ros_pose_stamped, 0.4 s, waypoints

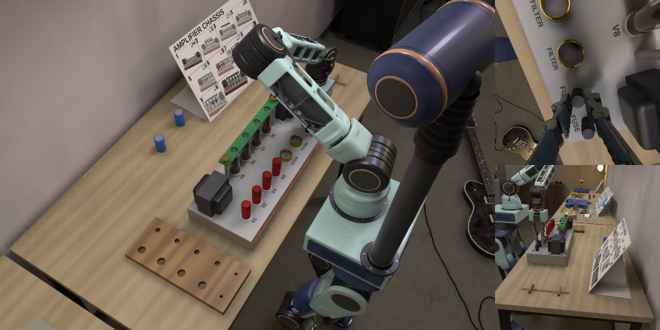R 297 -279 930, 2 1 -100, 100 -2 2, 21. Base. Camera -76 718 2040, 32 -52 -79, -85 -52 0
pose: {position: {x: 0.2974, y: -0.2786, z: 0.9302}, orientation: {x: 0.716, y: 0.698, z: 0.008, w: 0.003}}
gripper: {position: 0.0208}
base: {forward: 0.0000, left: 0.0000, turn_left: 0.000}

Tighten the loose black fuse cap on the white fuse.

pose: {position: {x: 0.2978, y: -0.2794, z: 0.9303}, orientation: {x: 0.716, y: 0.698, z: 0.008, w: 0.003}}
gripper: {position: 0.0420}
base: {forward: 0.0000, left: -0.0001, turn_left: 0.000}
